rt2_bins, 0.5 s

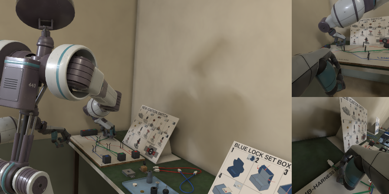R 794 86 814, 26 -3 -97, -7 -100 1, 0, tips 25 46 133, 29 64 136, 9 54 84. L 453 201 830, 14 -49 -86, -98 6 -19, 10, tips 24 -37 134, 26 -79 135, 8 -54 93. Base. Camera -974 -981 1481, 90 41 -17, 42 -90 6

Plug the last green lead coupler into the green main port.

0 118 147 151 128 129 156 254 128 125 129 127 131 129 128 129 126 128 128 128 128 128 128 235 128 128 128 128 128 128 128 128 128 128 128 128
